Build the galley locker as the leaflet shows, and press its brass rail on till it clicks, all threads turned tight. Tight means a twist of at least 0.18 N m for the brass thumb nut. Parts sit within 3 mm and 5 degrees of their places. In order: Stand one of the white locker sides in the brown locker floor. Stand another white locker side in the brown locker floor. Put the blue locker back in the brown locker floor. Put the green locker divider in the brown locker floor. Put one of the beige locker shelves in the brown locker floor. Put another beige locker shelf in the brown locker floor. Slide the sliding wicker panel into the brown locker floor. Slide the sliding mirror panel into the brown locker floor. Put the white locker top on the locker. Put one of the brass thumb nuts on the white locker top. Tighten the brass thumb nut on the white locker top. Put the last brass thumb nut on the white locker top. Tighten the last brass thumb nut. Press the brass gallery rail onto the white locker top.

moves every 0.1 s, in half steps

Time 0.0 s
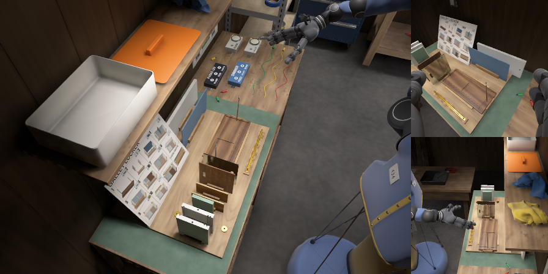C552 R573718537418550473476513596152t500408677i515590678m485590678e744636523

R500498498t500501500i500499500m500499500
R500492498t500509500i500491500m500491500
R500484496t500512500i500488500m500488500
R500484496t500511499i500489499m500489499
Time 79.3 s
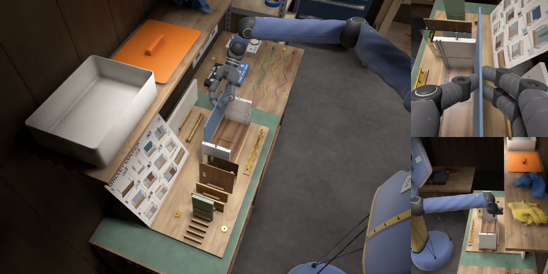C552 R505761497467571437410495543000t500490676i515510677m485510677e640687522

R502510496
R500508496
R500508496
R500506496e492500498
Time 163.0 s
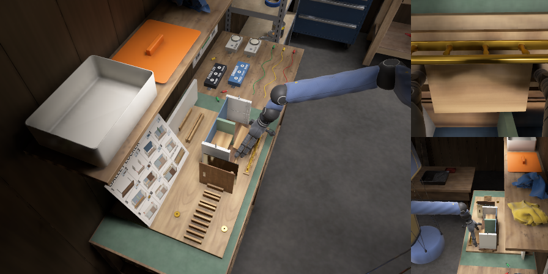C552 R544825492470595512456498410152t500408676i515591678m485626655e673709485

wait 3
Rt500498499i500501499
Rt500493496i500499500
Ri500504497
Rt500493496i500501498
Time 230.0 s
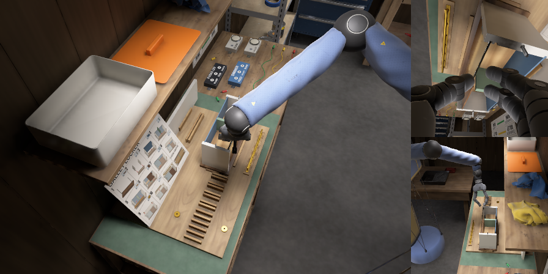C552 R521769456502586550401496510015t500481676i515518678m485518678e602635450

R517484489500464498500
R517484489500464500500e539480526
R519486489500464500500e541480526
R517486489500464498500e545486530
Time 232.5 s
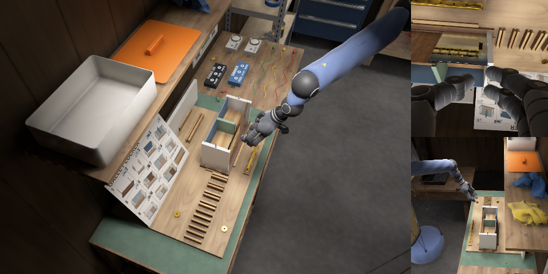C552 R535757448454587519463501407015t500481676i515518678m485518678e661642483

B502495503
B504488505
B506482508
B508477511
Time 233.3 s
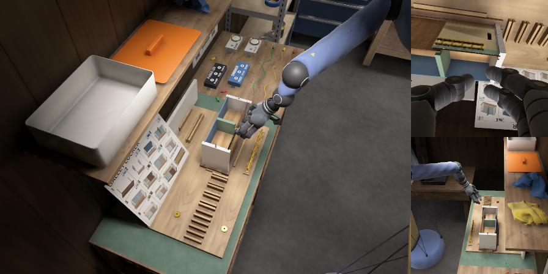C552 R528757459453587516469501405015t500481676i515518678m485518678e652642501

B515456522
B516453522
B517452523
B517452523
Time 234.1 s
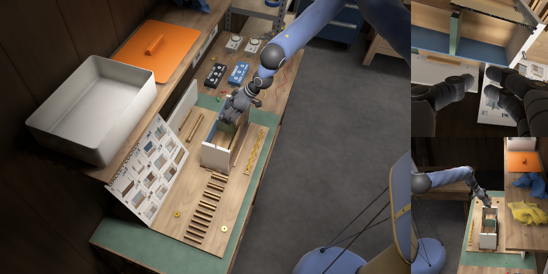C552 R511757477451587510481501402015t500481676i515518678m485518678e628642535

B512463518
B511467516
B509472513
B508478510
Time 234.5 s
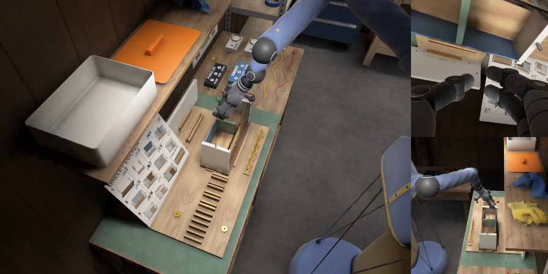C552 R505757484451587508485500401015t500481676i515518678m485518678e619642547

B505484508
B503490505
hold
hold
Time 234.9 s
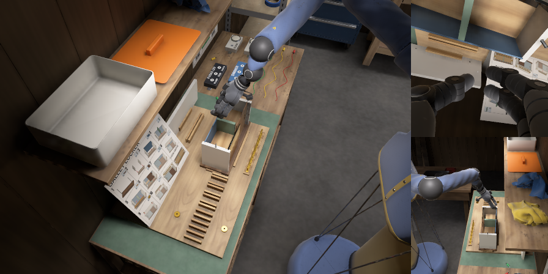C552 R503757485451587507487501401015t500481676i515518678m485518678e615641550

hold
hold
hold
R501500510500492502500t500494501i500505500m500506501
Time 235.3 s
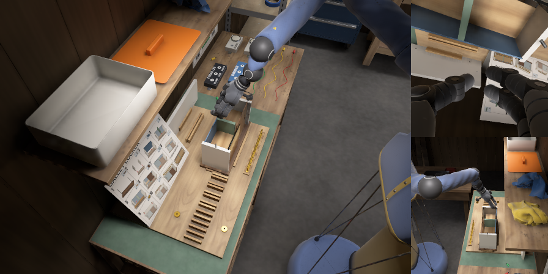C552 R503757485451587507487501401015t500481676i515518678m485518678e616642550

R501502520498484502500t500492501i500507500m500508501
R500506532498474504500t500493500m500506500
R498508540498468506500i500504500
R498508548496464506500
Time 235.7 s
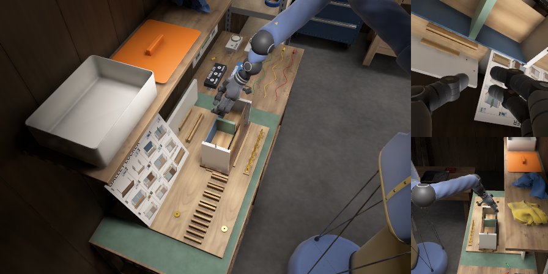C552 R503759492449586496506499400030t500473677i515525678m485525678e626647557

R495508550496462508500e568532533
R495510550496462508500
R498510548496462508500
R497510550496462506500
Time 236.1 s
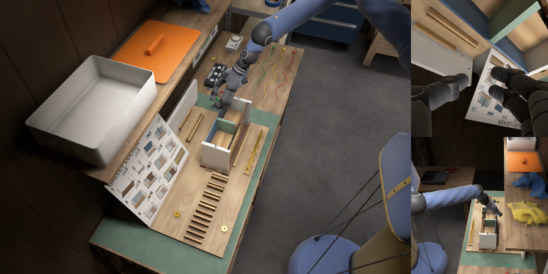C552 R502762502448583479533497406030t500473676i515526678m485525678e638652562

R495510550496460506500
R495510550496462506500
R495510550496462508500e512532507
R495510550496462508500e502532504
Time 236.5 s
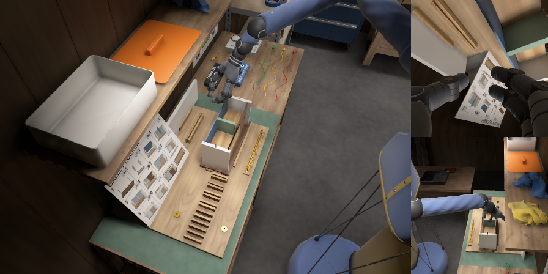C552 R501765513453580463558496419030t500473676i515526678m485525678e643657564

R495512550498462506500
R489514550498462506500
R482518547498464506500
R466526548498466506500
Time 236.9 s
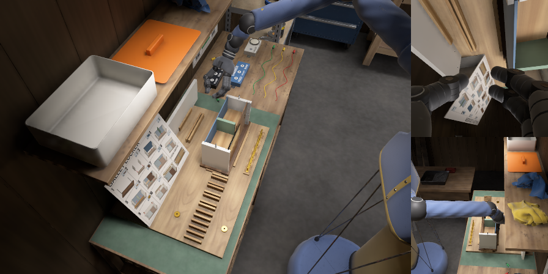C552 R498769524462577449578498438030t500473676i515526678m485525678e638660563

R446534547498468504500
R428542544498474504500
R414546540500480504500
R412550536500484502500
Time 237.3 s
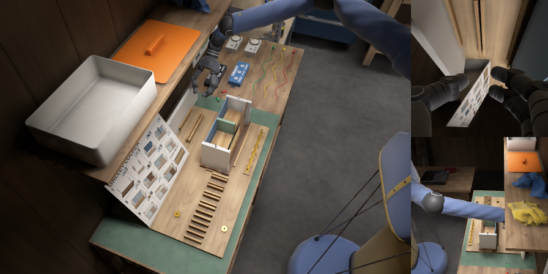C552 R482778534470575441589498454030t500473676i515526678m485525678e615664554

R412546530500488502500
R423540526502490504500
R437534521502492504500
R453524514502494502500
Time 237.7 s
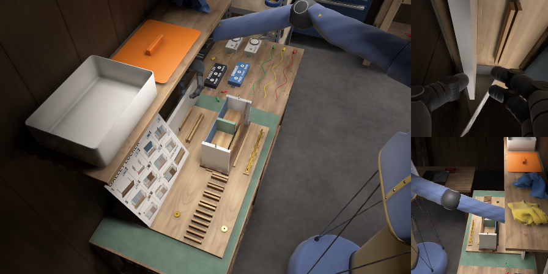C552 R467787540475574438592499461030t500473676i515526678m485525678e592675538

R468518508
R484508503502500502500
R496500500
hold
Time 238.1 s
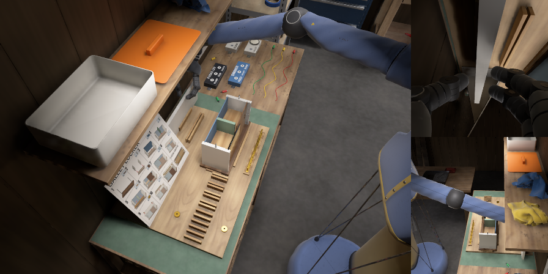C552 R463789541475574438593500462030t500473676i515526678m485525678e584681531

hold
hold
hold
R501504488
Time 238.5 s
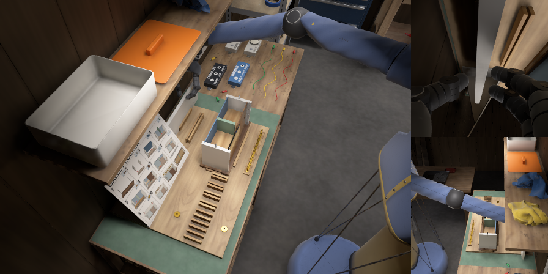C552 R463789541475574438593500462030t500473676i515526678m485525678e584681531

R499512482
R497520474
R495524472
R495524472
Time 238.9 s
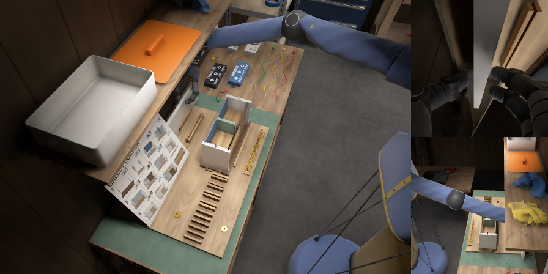C552 R462794536475574438593500462030t500473676i515526678m485525678e583683530

R495520474500500498500
R497514478
R499510482
hold
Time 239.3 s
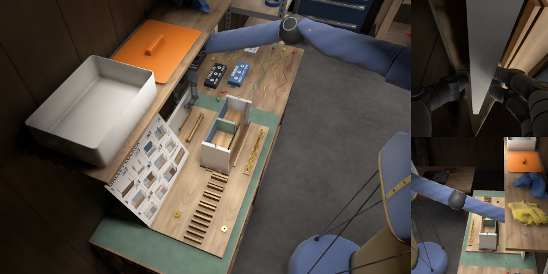C552 R461798533476575438593499462030t500473676i515526678m485525678e582686528

hold
hold
hold
R502496496
R502496494
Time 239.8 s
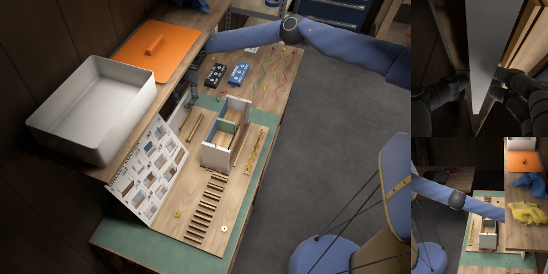C552 R461798533476575438593499462030t500473676i515526678m485525678e582686528

hold
hold
hold
Rt500505500i500494500m500495500
hold
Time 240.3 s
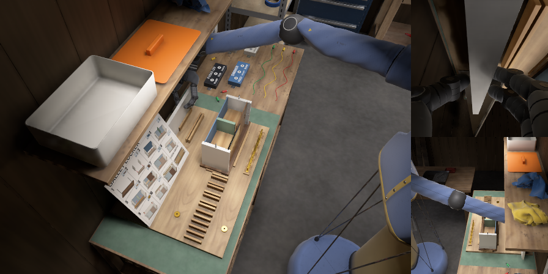C552 R460798533475575438593499462025t500475676i515523678m485523678e582686528

Rt500505500i500494500m500495500
Rt500505500i500494500m500495500
Rt500505500i500494500m500495500
Rt500505500i500494500m500495500
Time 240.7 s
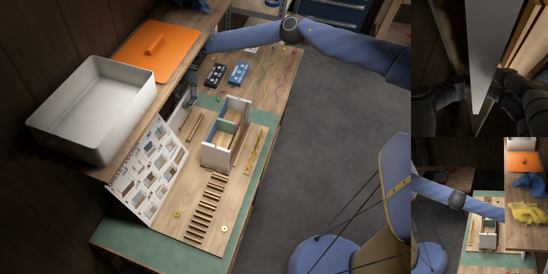C552 R460798533476575438593499462013t500481677i515516679m485517678e582686528

Rt500505500i500494500m500495500
Rt500499500i500499499m500499500
Rt500510496i500491496m500493497
Rt500520490i500484492m500486493
Rt500527486i500478490m500480491
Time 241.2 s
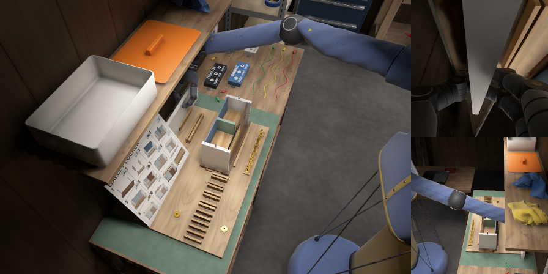C552 R461798533476575438593499462007t500485675i515514678m485514677e582686528

hold
Rt500524488
hold
Rm500480491
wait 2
R504470498
R506448498
R514434499
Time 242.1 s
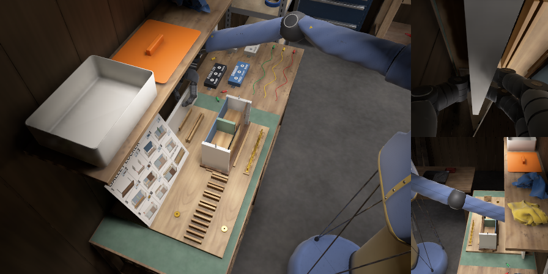C552 R461794533475575438593499462006t500485675i515514678m485514677e583682530

R528436493
R553446489500498500500
R575458480500498498500
R593466473500496498500
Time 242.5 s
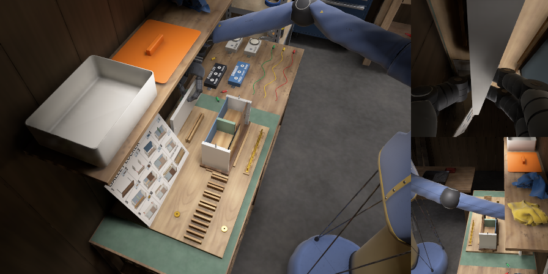C552 R470784530476575438593499463006t500485675i515514678m485514677e595670541

R600464467500496498500
R592468459500496496500
R575470446500496496500
R544476426
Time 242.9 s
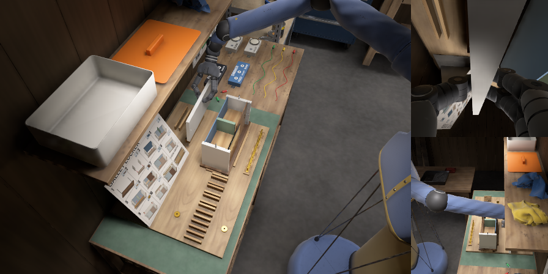C552 R488778522478576439593498464006t500485675i515514678m485514677e612662552

R517482409
R491488397
R473490391
R465492390
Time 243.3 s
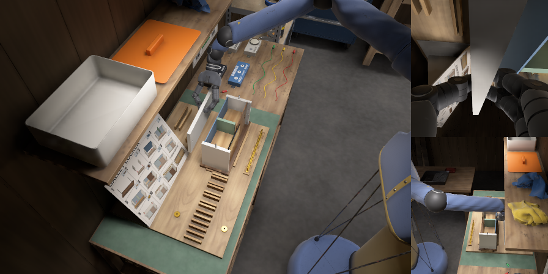C552 R487776502479576439594498465006t500485675i515514678m485514677e611662551

R465492390
R467490390
R467490390500500500500
R467492390t500523489e446512461
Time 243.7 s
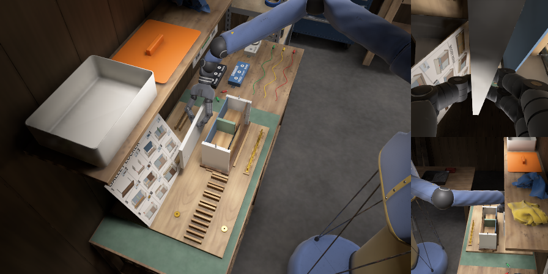C552 R479776480480576438594497465006t500485675i515514678m485514677e602664546

R466492388e444510459
R465490390e446512457
R465490390e444512453
R467494390e442512449
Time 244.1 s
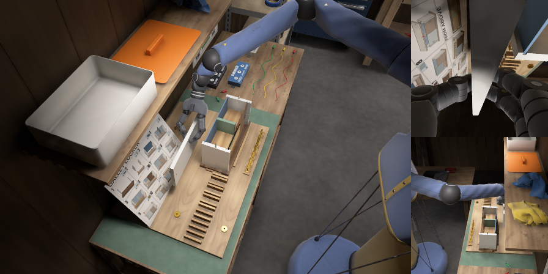C552 R471776457480576438594497466006t500485675i515514678m485514677e591665537

R465490390
R465492390
R467492390
R471492390
